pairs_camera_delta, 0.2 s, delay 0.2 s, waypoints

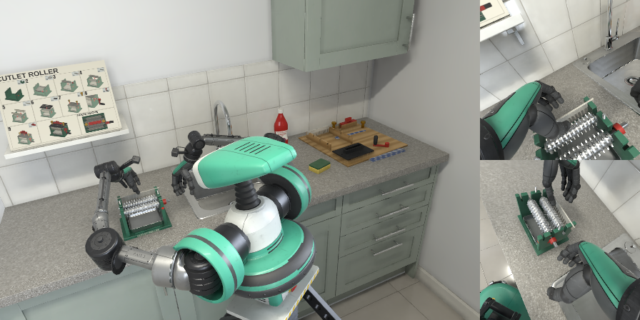R -219 127 1411, 19 98 11, -79 8 61, 59, tips 15 9 124, 21 84 126, 4 84 125, -12 84 121, -27 86 109. L -417 111 1438, 33 72 61, 28 54 -79, 37, tips 15 -22 125, 21 -75 125, 4 -72 126, -13 -72 122, -28 -72 110. Base. Camera 1805, -7 -88 -47

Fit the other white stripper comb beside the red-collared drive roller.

R: position x=+0 y=+0 z=+0 rotation rx=+0.2 ry=+0.3 rz=-0.1 grip=+1 thumb thumb_x=+0 thumb_y=-1 thumb_z=+0 index index_x=+0 index_y=+0 index_z=+0 middle middle_x=+0 middle_y=+0 middle_z=+0 ring ring_x=+0 ring_y=+0 ring_z=+0 little little_x=+0 little_y=-1 little_z=+1 | L: position x=+49 y=-5 z=-43 rotation rx=+0.0 ry=+0.0 rz=+0.1 grip=+22 thumb thumb_x=+0 thumb_y=+12 thumb_z=+0 index index_x=+0 index_y=-10 index_z=+0 middle middle_x=+0 middle_y=-11 middle_z=+0 ring ring_x=+0 ring_y=-12 ring_z=+0 little little_x=+1 little_y=-14 little_z=+0 | base forward=+0 left=+0 turn_left=+0.0
